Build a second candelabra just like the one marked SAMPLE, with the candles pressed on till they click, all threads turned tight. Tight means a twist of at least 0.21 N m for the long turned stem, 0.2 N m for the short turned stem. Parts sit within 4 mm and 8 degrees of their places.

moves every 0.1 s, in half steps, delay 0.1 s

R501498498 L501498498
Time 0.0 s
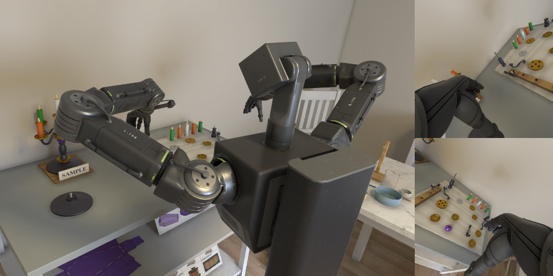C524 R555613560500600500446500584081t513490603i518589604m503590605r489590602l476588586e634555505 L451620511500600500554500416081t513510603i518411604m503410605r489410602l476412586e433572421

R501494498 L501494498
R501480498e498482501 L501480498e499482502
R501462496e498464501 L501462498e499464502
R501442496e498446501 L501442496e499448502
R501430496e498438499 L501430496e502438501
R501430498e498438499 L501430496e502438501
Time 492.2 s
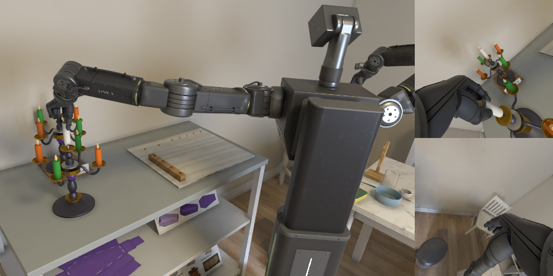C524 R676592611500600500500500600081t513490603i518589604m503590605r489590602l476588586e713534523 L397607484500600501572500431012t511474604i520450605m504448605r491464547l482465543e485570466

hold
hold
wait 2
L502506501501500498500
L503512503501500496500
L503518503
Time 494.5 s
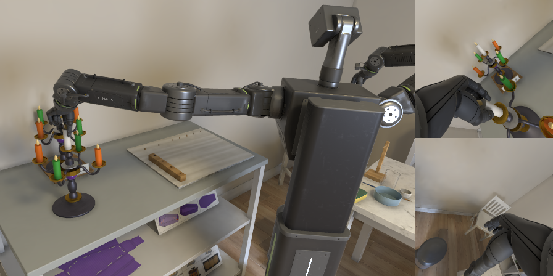C524 R677592611500600500501500600081t513490603i518589604m503590605r489590602l476588586e713534523 L397612484502600500572499431017t512476605i521448606m505446605r491464547l482465543e485573466

Lm500495500l501502502
Lt501502500i499495500m500498500r500500504l500502504
Lr500501503l500501503
L502496499r500501506
L502486499499500502500l501500501
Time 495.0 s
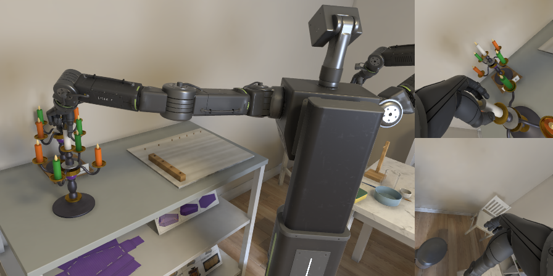C524 R677592611500600500501500600081t513490603i518589604m503590605r489590602l476588586e713534523 L397612484502600500572499431026t512480605i520442606m505442605r491466551l482467546e485573466

L503472497r500500504l501500501
L503464497501500504500r500500502l500500501
L503462497501500504500l500500501
L503472497l500500501
L502484499499500502500l501500501
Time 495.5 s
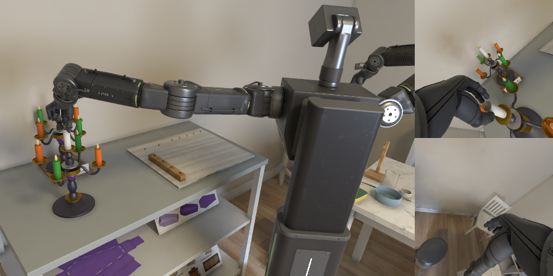C524 R677592611500600500501500600081t513490603i518589604m503590605r489590602l476588586e713534523 L397607484500600500572500431026t513480605i520442606m505442605r491466555l482467548e486572466

Ll500500501
Lt500496500i500504500m500502500l500500502
Lt500494500i500507500m500504500
L502498499m500505500
Lt500495500i500507499m500505500
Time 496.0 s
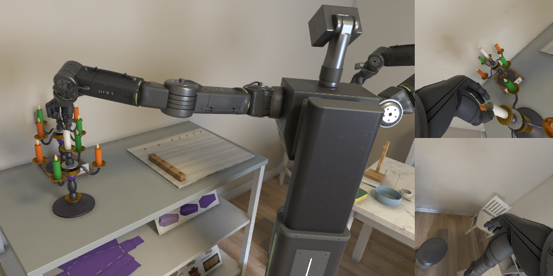C524 R677592611500600500501500600081t513490603i518589604m503590605r489590602l476588586e713534523 L397606484500600500572500431020t513477605i520445606m505444605r491466555l482467550e486571466

Lt500495500i500507499m500505500
Lt500495500i500506500m500505500
Lt500495500i500505500m500505500
Lt500495500i500505500m500505500
Lt500495500m500505500
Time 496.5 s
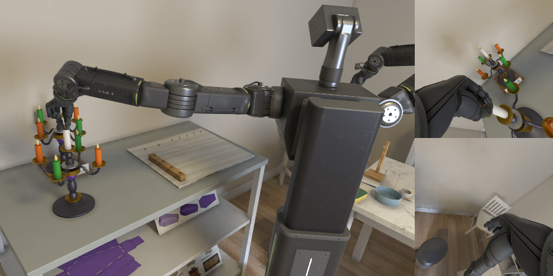C524 R677592611500600500501500600081t513490603i518589604m503590605r489590602l476588586e713534523 L397606484500600500572500431004t513470605i520454606m505451605r491466555l482467550e486571466

Lt500499500m501503500
Lt500494498i499502499m500502499
Lt501489496i498504498m500503497r500500498l501500498
hold
Li499505499m500505498r500500497
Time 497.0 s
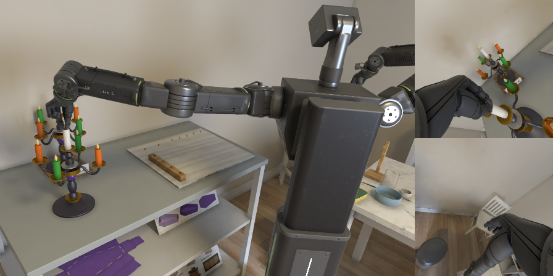C524 R677592611500600500501500600081t513490603i518589604m503590605r489590602l476588586e713534523 L397606484500600500572500431000t513467605i520457605m505453605r491466554l482467549e486571466

Lm500506498l501500498
Lr500500498
Lt501490497r500500498l500500498
Lm499506497r500500498l500500498
Lr500500498
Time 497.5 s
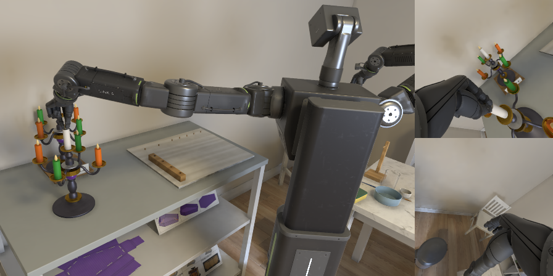C524 R677592611500600500501500600081t513490603i518589604m503590605r489590602l476588586e713534523 L397606484500600500572500431000t513467605i520458605m506453606r492466552l483467547e486571466

Lr500500498l500499498
L501508498i499502499m500507497r500499498
L499516498
L497522497
L494526498t500490496i500499500m499506497r500499499l500499499
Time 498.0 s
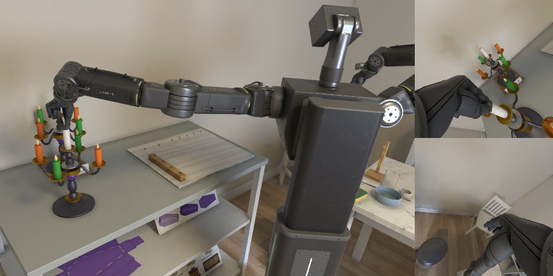C524 R677592611500600500501500600081t513490603i518589604m503590605r489590602l476588586e713534523 L397607484499600500572501431000t513466605i519461605m505454605r492466549l482466544e486571466

L492530498t500489495i500499500
L490532497t501487495m500506497r500499499
L488532497i499502498
L488534497m500505499r500499499
L486536496
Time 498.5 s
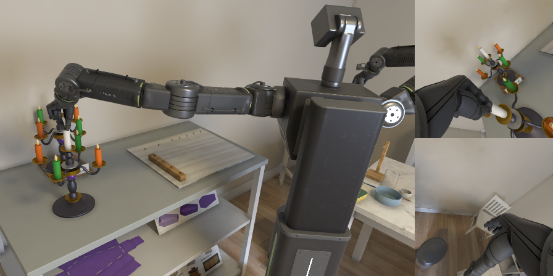C524 R678593611499600500501500600081t513490603i518589604m503590605r489590602l476588586e713534523 L398607484498600501572502431000t512467604i519462604m505454604r492465548l482465543e485572466

hold
hold
hold
L487538494e506506493
L487540494e504506493
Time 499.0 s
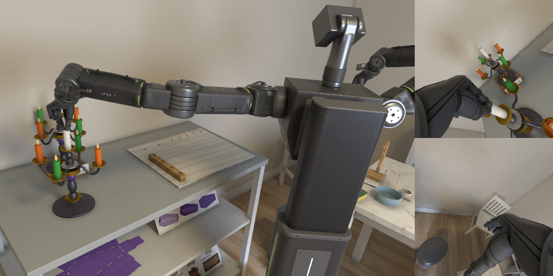C524 R678593611499600500501500600081t513490603i518589604m503590605r489590602l476588586e712534523 L398607484498600501572502431000t512467604i519462604m505455604r492464547l482465543e484573468

hold
hold
L485542494
hold
hold
hold
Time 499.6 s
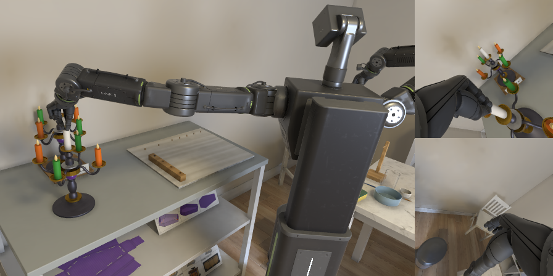C524 R679593611499600500501500600081t513490603i518589604m503590605r489590602l476588586e712533523 L398607484498600501572502431000t512467604i519462604m505455604r492464547l482465543e484572468

L489530495
L490520497
L492510498
L494500498
L496494499
L498490499
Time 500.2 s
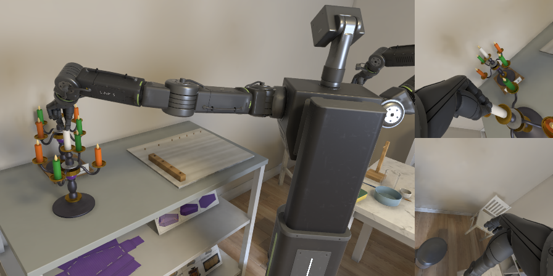C524 R677593611500600500500500600081t513490603i518589604m503590605r489590602l476588586e712534523 L398607484499600500572501431000t512467604i518463603m505454604r492464547l482465543e485571467

L500488500
L502488501
L502490501m500507497
Lt504488496
L499496502i500499500
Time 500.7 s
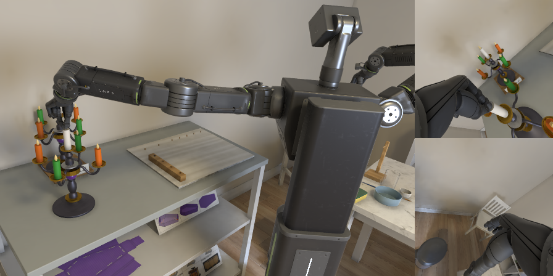C524 R677592611500600500501500600081t513490603i518589604m503590605r489590602l476588586e713534523 L398606484500600500572500431000t510465604i518465603m505456604r492464547l482465543e486570466

hold
Lt504489496
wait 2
Lt504495498i502494502m500499500r500501501l500500501
Lt503507500i502485503m500490501r500501503l500500503
Lt503515501i503479503m500485501r500502507l500501503
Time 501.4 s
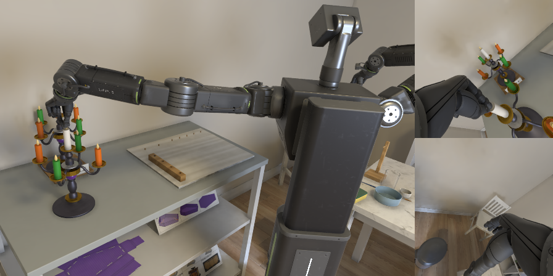C524 R677592611500600500501500600081t513490603i518589604m503590605r489590602l476588586e713534523 L398605484500600500572500431000t509464604i518464603m505457604r492464547l482465543e486570466

Lt503516501i502479501m500486501l501502505
Li502479501
Li500492500r500500502
Lt500501500i500498500r500500502l500500502
L504500499
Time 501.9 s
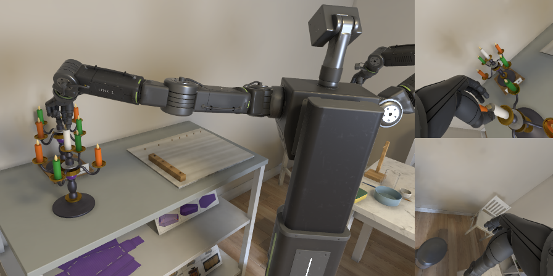C524 R677592611500600500501500600081t513490603i518589604m503590605r489590602l476588586e713534523 L397605484500600500572500431027t513480604i520440605m505441605r492466554l482467549e486570466

L504510501
L502522501
L502530501
L500532500
L502524501
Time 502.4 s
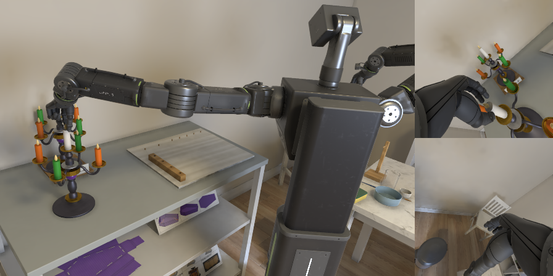C524 R677592611500600500501500600081t513490603i518589604m503590605r489590602l476588586e713534523 L397608484500600500572500431026t513480604i520441605m505441605r492466556l482467550e486571465

L502516501
hold
hold
hold
Lt500497500i500502500m500503500
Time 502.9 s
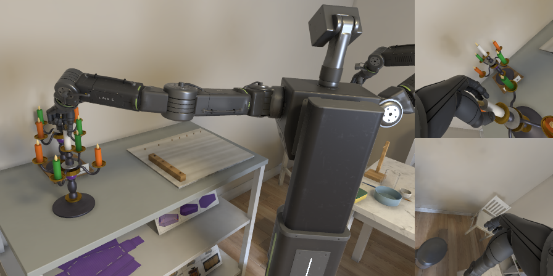C524 R677592611500600500501500600081t513490603i518589604m503590605r489590602l476588586e713534523 L397612484500600500572500431026t513480604i520441605m505441605r492466556l482467550e486573465

Lt500495500i500504500m500505500
Lt500495500i500504500
Lt500496500i500504500m500505500
Lt500498500i500504500m500505500
Lt500501500i500504500m500505500
Li500504500m501500500
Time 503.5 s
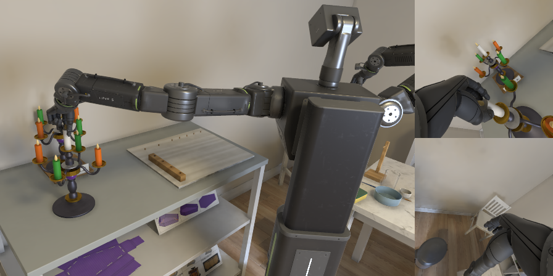C524 R677592611500600500501500600081t513490603i518589604m503590605r489590602l476588586e713534523 L397612484500600500572500431016t513475605i520446605m505447606r492466556l482467550e486573465

Li500505500
Lt500498500i499500500m500502499
Lt500491498i499503499m500506498r500500499l500500499
Lt501485496i498505498m499508497r500500497l500500498
Lt501487496i499506498l501500498
Lt501487496i499507498m499508497l501500498
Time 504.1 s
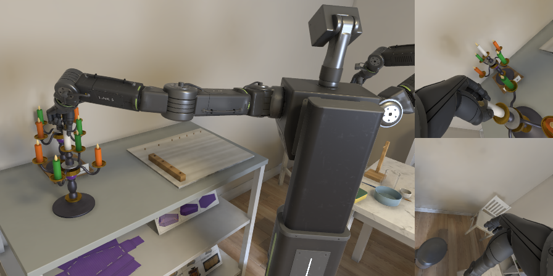C524 R677592611500600500501500600081t513490603i518589604m503590605r489590602l476588586e713534523 L397612484500600500572500431013t513475604i520449605m505449605r492466554l482467549e486573465

L502496499m500508497r500500498l501500498
Lr500500498l500500498
L502494499i499506498r500500498l500500498
L502492499
Lr500500498l500500498
Lt501486495i498507497m500509496r500500498
Lt501484495i498508497r500500498l500500498
Lt501482494m499510496r500499498l500499499
Ll500499499
hold
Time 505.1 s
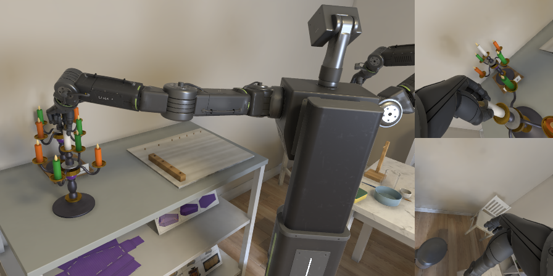C524 R676592611500600500501500600081t513490603i518589604m503590605r489590602l476588586e713534523 L397611484500600500572500431013t513475604i520450605m505449606r492466548l482466544e486573465

Lt500486496i499506498m500507497
Lt500495499i500502499m500503499
Lt500501500i500499500m500499500
Lt500501500i500499500m500499500
Lt500502500i500498500m500498500
Lt500502500i500498500m500498500
Lt500505500i500494500m500493499r500500501l500500501
Li500494500m500493499
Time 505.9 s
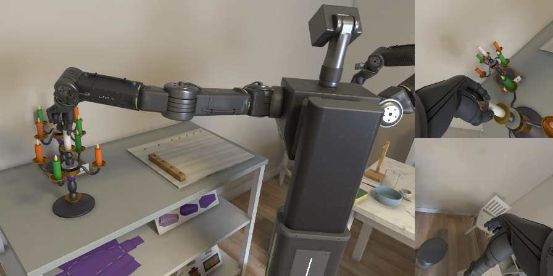C524 R677592611500600500501500600081t513490603i518589604m503590605r489590602l476588586e713534523 L397611484499600500572500431018t513477605i520447605m505446606r492466548l482466543e486573465

Lm500495499r500501505l500501504
Lt500501500r500501504l500501503
Lt500501500i500498500m500499500
L502488501r499500502l500500501
L502474501t500502500i500498500m500498500r499500503l500500503
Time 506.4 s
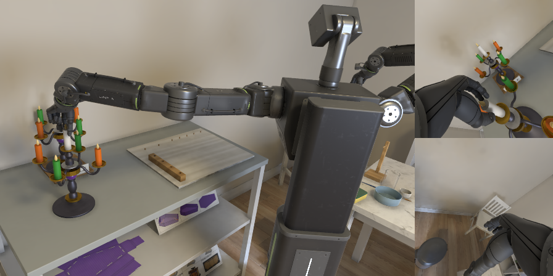C524 R677592611500600500500500600081t513490603i518589604m503590605r489590602l476588586e713534523 L397611484500600500572500431029t513481605i520440605m505440605r492467552l482467547e486573465

L502456501m500499500l501501502
L502444501l500500501
L502448499l500500501
L504458499t500502500i500498500m500498500l500500501
L512460501t500507500i500492500m500492500e509474496
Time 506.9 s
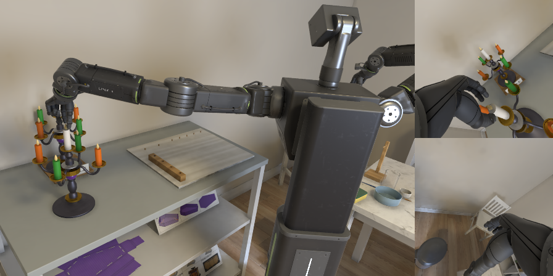C524 R677592611500600500501500600081t513490603i518589604m503590605r489590602l476588586e713534523 L397604484500600500572500431032t513483605i520439605m505438605r491467555l482467549e485569466

L524456502t500509500i500491500m500491500
L548456507
L572464511
L584478512
L582490510
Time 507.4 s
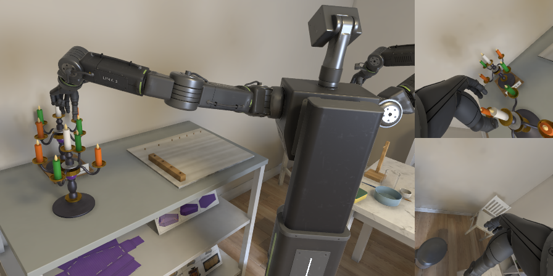C524 R676592611500600500501500600081t513490603i518589604m503590605r489590602l476588586e713534523 L402596485499600500572500431050t512492605i520430605m505429605r491467555l482467550e491564461

L560496508
L536500506
hold
hold
hold
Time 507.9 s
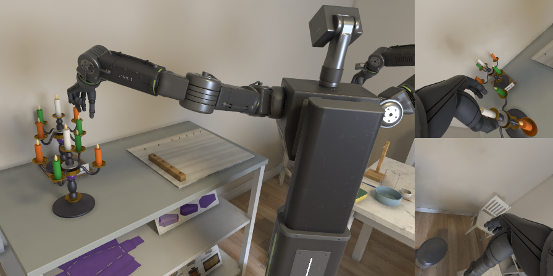C524 R677592611500600500501500600081t513490603i518589604m503590605r489590602l476588586e713534523 L413595487499600500572501431050t512492605i520429605m505429605r491467555l482467550e500562453

hold
L510474492e505504495
L518450486e506514491
L527424478e505518491
L532414473e506514491
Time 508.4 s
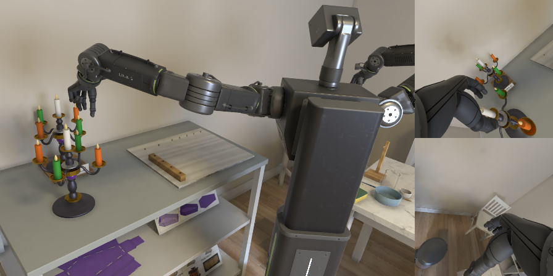C524 R677592611500600500501500600081t513490603i518589604m503590605r489590602l476588586e713534523 L414592486499600500572500431050t512492605i520429605m505429605r491467555l482467550e500562452

L530420475e503506497
L524436480e502498499
L516458488e502496501
Le502496501
hold
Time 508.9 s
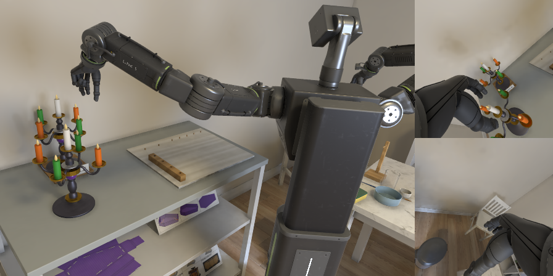C524 R677592611500600500501500600081t513490603i518589604m503590605r489590602l476588586e713534523 L419578482499600500572501431050t512492605i520429605m505429605r491467555l482467550e501564451

hold
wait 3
L501500502
hold
hold
hold
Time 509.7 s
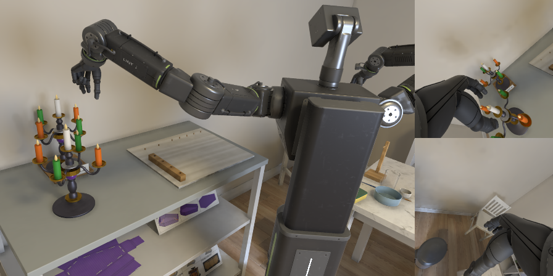C524 R677592611500600500501500600081t513490603i518589604m503590605r489590602l476588586e713534523 L420577482499600500572500431050t512492605i520429605m505429605r491467555l482467550e501563451

hold
hold
hold
hold
hold
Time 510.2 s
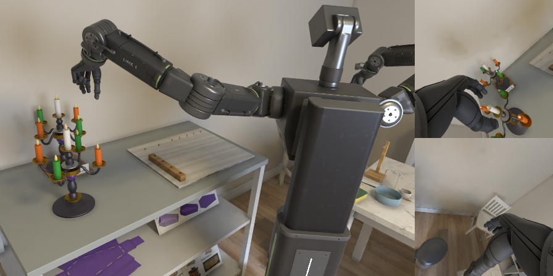C524 R677592611500600500501500600081t513490603i518589604m503590605r489590602l476588586e713534523 L420577482500600500572500431050t512492605i520429605m505429605r491467555l482467550e501563451

hold
